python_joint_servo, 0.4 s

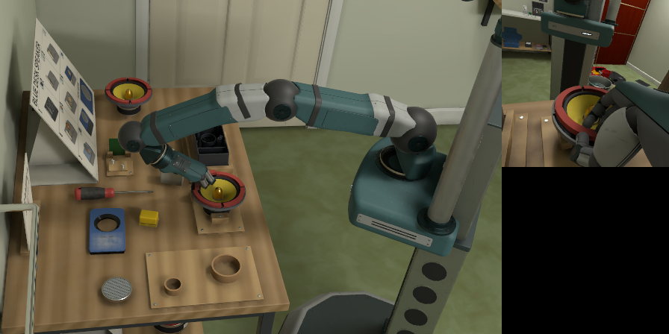R joints -26 72 44 113 -138, 525 190 69, -11 -50 -86, -99 11 6, 1, tips 18 34 106, 19 57 107, 7 44 69. Torso joints 613. Base. Camera -5 1464 1278, 23 -73 -64, -92 -38 10
arm.servo_j([-0.455, 1.260, 0.772, 1.973, -2.410])
arm.gripper.move(0.001)
arm.move_thumb(0.018, 0.034, 0.106)
arm.move_index(0.019, 0.057, 0.107)
arm.move_middle(0.007, 0.044, 0.069)
torso.move(0.613)
base.move(0.000, 0.000, 0.000)

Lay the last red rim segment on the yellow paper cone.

arm.servo_j([-0.455, 1.248, 0.784, 1.954, -2.448])
arm.gripper.move(0.000)
arm.move_thumb(0.018, 0.036, 0.106)
arm.move_index(0.019, 0.056, 0.106)
arm.move_middle(0.007, 0.044, 0.068)
